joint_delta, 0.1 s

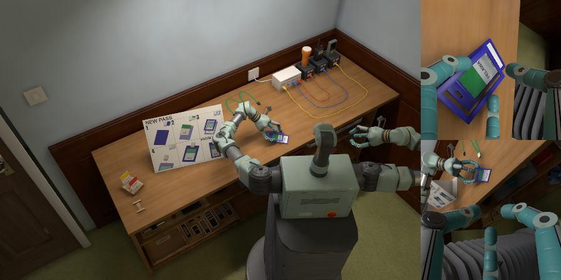R joints 72 100 -71 140 -80 38 -30, 364 -268 221, 52 66 -54, -34 -43 -84, 30, tips 0 -23 146, 20 12 146, -20 11 146. L joints 69 29 -74 64 -88 88 -105, 565 72 45, -18 -72 -67, -16 -65 74, 55, tips 0 30 145, 35 -16 147, -35 -16 147. Torso joints 293. Base. Camera -813 340 1569, 66 5 -75, 0 -100 -7

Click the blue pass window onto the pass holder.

R500500500500500500500501t500499500i500500500m500500500 L500496499499499499501486t500500500i488503497m513503497 B500500500
